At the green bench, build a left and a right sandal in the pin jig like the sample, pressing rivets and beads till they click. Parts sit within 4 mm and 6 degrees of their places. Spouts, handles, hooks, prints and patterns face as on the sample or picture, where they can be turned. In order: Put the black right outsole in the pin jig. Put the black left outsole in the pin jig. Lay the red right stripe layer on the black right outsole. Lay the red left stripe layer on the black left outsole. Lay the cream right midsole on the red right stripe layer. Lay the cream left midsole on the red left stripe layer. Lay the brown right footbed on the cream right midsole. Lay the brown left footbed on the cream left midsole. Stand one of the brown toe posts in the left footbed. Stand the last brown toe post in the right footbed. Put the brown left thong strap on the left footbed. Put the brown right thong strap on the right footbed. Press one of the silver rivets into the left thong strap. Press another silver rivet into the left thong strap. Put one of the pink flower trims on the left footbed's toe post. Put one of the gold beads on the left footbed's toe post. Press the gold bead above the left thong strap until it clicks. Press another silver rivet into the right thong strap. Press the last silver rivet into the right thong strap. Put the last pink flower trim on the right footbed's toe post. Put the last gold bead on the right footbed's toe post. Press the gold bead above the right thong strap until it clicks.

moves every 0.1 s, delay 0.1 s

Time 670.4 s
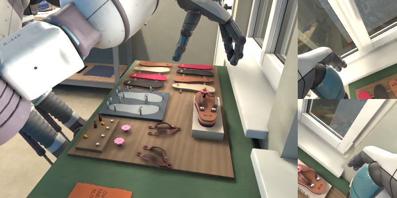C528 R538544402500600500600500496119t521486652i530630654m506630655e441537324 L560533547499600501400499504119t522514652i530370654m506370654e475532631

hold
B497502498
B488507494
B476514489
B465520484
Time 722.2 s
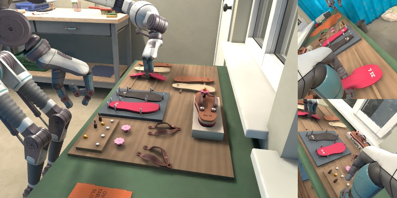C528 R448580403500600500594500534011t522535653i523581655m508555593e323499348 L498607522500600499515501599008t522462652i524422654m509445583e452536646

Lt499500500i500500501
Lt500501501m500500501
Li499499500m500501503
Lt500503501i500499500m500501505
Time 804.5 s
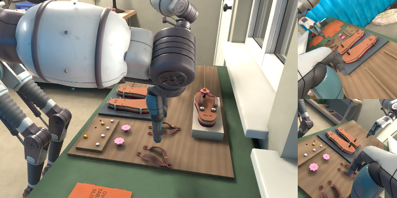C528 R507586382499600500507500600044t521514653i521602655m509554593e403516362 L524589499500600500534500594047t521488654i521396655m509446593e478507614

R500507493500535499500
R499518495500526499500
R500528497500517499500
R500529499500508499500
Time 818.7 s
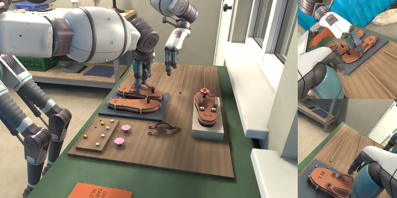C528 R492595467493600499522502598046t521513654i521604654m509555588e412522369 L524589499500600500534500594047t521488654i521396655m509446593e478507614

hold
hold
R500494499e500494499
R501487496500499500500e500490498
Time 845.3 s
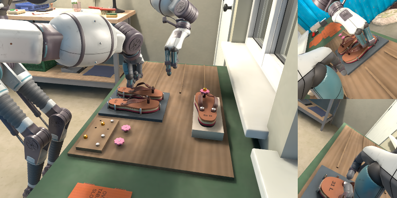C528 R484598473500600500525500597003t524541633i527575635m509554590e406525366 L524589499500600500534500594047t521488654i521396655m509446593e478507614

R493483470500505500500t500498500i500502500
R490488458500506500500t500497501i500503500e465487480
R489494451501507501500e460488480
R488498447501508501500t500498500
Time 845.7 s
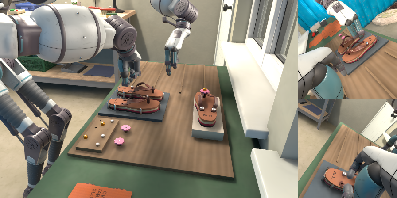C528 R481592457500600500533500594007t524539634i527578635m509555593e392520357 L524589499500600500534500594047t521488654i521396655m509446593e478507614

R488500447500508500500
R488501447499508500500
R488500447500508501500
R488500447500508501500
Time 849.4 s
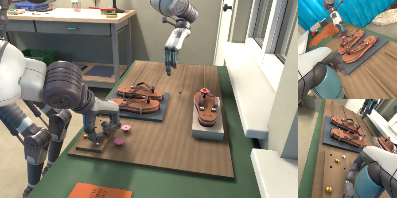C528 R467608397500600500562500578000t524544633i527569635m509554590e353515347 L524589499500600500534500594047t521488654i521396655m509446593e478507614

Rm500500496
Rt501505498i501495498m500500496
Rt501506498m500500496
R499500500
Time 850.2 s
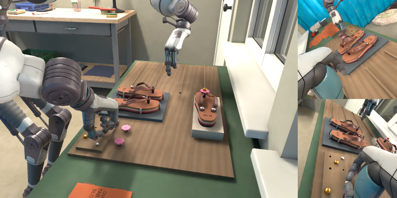C528 R467605397500600500562500578000t524545633i527569636m509554580e352514347 L524589499500600500534500594047t521488654i521396655m509446593e478507614

R503470512500496500500
R507471524500491501500e514495500
R510480537500486501500e528501502
R513491546500483500500e537506504
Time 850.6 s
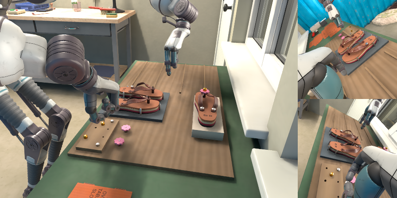C528 R469593404500600500555500584000t524545633i527569636m509555579e353512347 L524589499500600500534500594047t521488654i521396655m509446593e478507614

R513499550500482500500e542509506
R514500550500481500500
R513500550500481501500
R513500551501481501500
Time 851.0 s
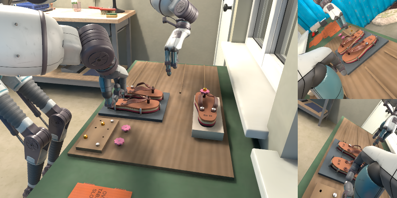C528 R474592424500600499531501595000t524545633i527569636m509555579e369515349 L524590499500600500534500594047t521488654i521396655m509446593e478507614

R513500551501481500500
R513500550500481500500
R513500550500482500500e550507521
R514500550500482500500
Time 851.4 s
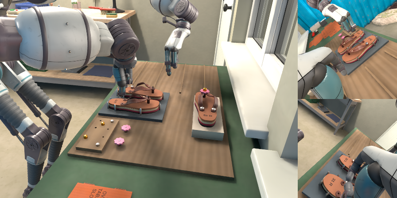C528 R479592448500600500501500600000t524545633i527569636m509555579e394521358 L524589499500600500534500594047t521488654i521396655m509446593e478507614

R512501545500483500500
R510504538500486500500
R507506526500490500500
R504508515500494500500
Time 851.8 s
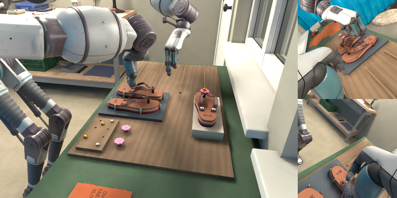C528 R483593464500600500482500598000t524545633i527569636m509555579e408523366 L524590499500600500534500594047t521488654i521396655m509446593e478507614

R501506506
hold
hold
hold
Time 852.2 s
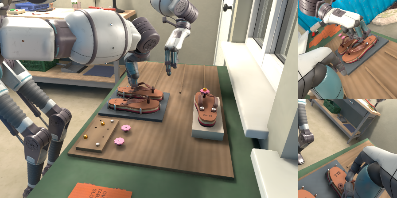C528 R484595466500600499478500598000t524545633i527569636m509555579e412525369 L524589499500600500534500594047t521488654i521396655m509446593e478507614

R499501500
R498503499
R497505498
R497505498
R497504499
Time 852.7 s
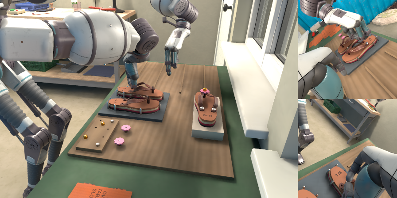C528 R483597466500600499478500598000t524545633i527569636m509555579e411526369 L524589499500600500534500594047t521488654i521396655m509446593e478507614

R498504499
R499505500
R500505500
R500504500
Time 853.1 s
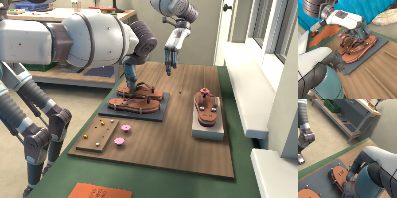C528 R482598465500600499478500598000t524545633i527569636m509555579e410526369 L524589499500600500534500594047t521488654i521396655m509446593e478507614

R500504500
R499504500
R500505500
R500504500
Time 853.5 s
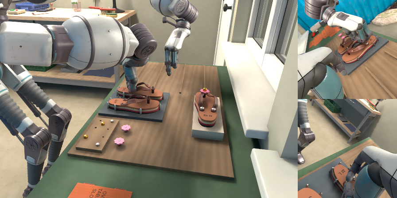C528 R482600465500600499478500598000t524545633i527569636m509555579e410527369 L524589499500600500534500594047t521488654i521396655m509446593e478507614

hold
hold
R500505500t502507496i501493496
R500508500t502513494i502488494m500500501
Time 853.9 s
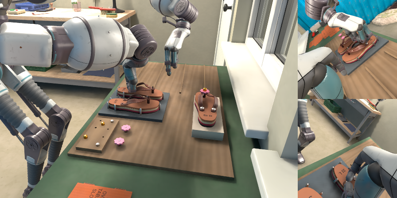C528 R482601465500600499478500598000t524545633i527569636m509555579e410528369 L524589499500600500534500594047t521488654i521396655m509446593e478507614

R500510499t503517491i503485491
R500512499i503485492m500501500
R500515499t502516492i503484491
R499517499m500500499
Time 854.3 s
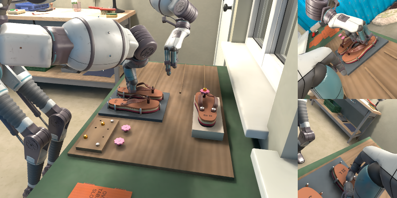C528 R482601465500600500478500598000t525544633i528569635m509555580e410528369 L523589499501600500534500594047t521488654i521396655m509446593e478507614

R499518499m500500499
hold
hold
R499508498t501513495i501488495
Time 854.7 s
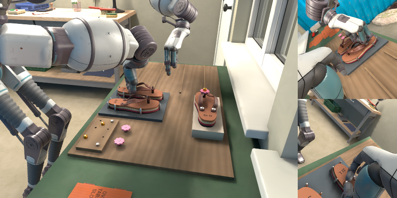C528 R482602466500600500478500598000t525543632i529569634m509556579e410528369 L523589499501600500534500594047t521488654i521396655m509446593e478507614

R499501498t500505499i500496499e499496498
R499497498t500499500i500500499
R499495498i500501499
R499495499t500498499
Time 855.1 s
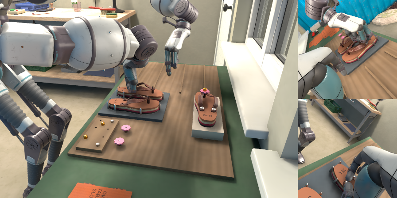C528 R482601466499600499478501598000t525544633i529569635m509556579e411527369 L524590499500600500534500594047t521488654i521396655m509446593e478507614

Rt500498500i500501500
Rt500498500i499505501m500499506
Rt500499501m500500507
Ri498504501m500500507
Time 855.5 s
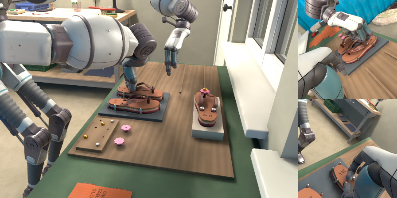C528 R482600465500600499478500598002t525541632i528573634m509555582e410527369 L524589499500600500534500594047t521488654i521396655m509446593e478507614

Rm500500507
R500496499m500499506
R500490498501501500500m500499505
R500484491500504500500
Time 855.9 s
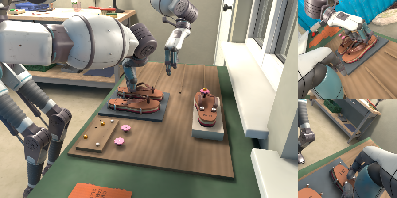C528 R482599465500600500478500598003t525541633i527575635m509555591e410526368 L524589499500600500534500594047t521488654i521396655m509446593e478507614

R501482479500508500500m500500502
R502485467500512500500t499497500i499504500
R501492458500515500500t500493500i499507500
R501497454500517500500t500490500i499510500
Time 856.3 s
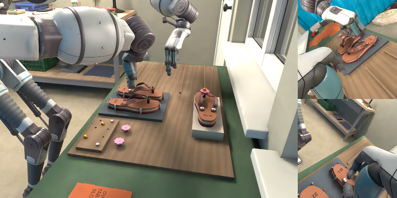C528 R483592455500600500491500600005t524540633i526577635m509554593e400522362 L524589499500600500534500594047t521488654i521396655m509446593e478507614

R501499453500518500500t500490500i499510500
R502500453500518500500t500491501i499508500e466490484
R502500453500518500500t500495500
R502500453500518500500
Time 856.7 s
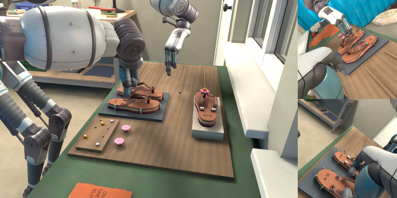C528 R484592435499600500517500599023t524528633i525589635m509554593e386519355 L524589499500600500534500594047t521488654i521396655m509446593e478507614

R501501453500518500500
R501503454500517499500
R502507457499516499500
R502512464499514500500
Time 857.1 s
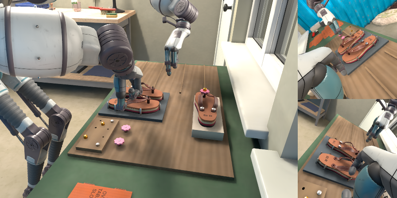C528 R485592418500600501539500592025t524527633i525590635m509554593e377517351 L524589499500600500534500594047t521488654i521396655m509446593e478507614

R501519473500511500500
R500522483500507500500
R500519492
R501512498
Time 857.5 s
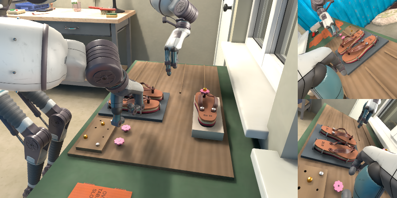C528 R485600406499600501554500584025t524527633i525590635m509554593e371519350 L524589499500600500534500594047t521488654i521396655m509446593e478507614

R500506500
hold
hold
hold
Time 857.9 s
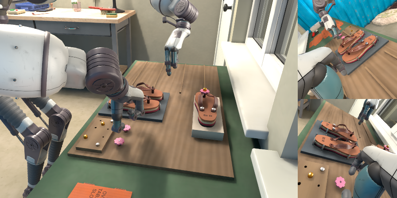C528 R485602406500600500554500584025t524527633i525590635m509554593e372519350 L524589499500600500534500594047t521488654i521396655m509446593e478507614

R498502503
R496505506500501500500e498496499
R494509507
R495510506500501500500
R496512504500501500500
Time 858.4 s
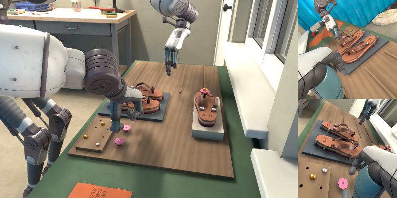C528 R484604407500600500554500584025t524527633i525590635m509554593e371518350 L524589499500600500534500594047t521488654i521396655m509446593e478507614

R499510502
R500506501
hold
hold
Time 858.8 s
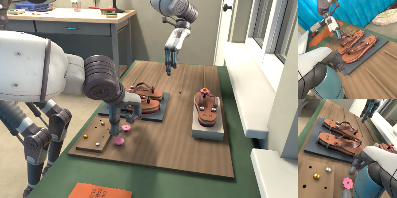C528 R483608409500600500555500584025t524527633i525590635m509554593e371520350 L524589499500600500534500594047t521488654i521396655m509446593e478507614

Rt500503500i500497500
Rt500505500i501495500
hold
Ri501495500
Rt500502500i500495500
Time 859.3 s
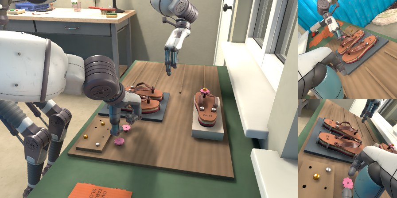C528 R483608409500600500555500584019t524531633i526586635m509554593e371520350 L524589499500600500534500594047t521488654i521396655m509446593e478507614

Ri500495500
Rt500502500i501495500
Rt500503500i501495500
Rt500504500i501495500
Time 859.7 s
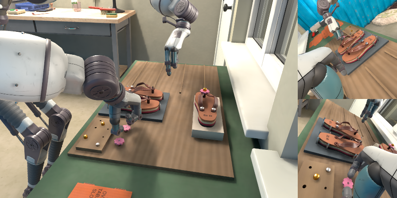C528 R483608409500600500555500584013t524533633i526580635m509554593e371520350 L524589499500600500534500594047t521488654i521396655m509446593e478507614

Rt500504500i500495500
Rt500500499i500499499
Rt500502498i500497498m500500497
Rt500503498i501496497m500499496
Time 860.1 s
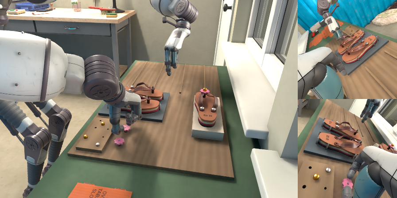C528 R483608409500600500555500584010t524535634i526577636m509554593e371520350 L524589499500600500534500594047t521488654i521396655m509446593e478507614

hold
Rt500504499i501495498m500500496
Rm500500496
Rm500500496
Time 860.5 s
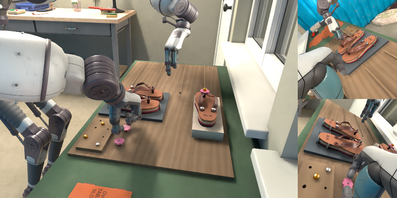C528 R483608409500600500555500584010t524535633i527578635m509554589e371520350 L524589499500600500534500594047t521488654i521396655m509446593e478507614

Rm500500496
hold
R500497500m500500496
R500492499
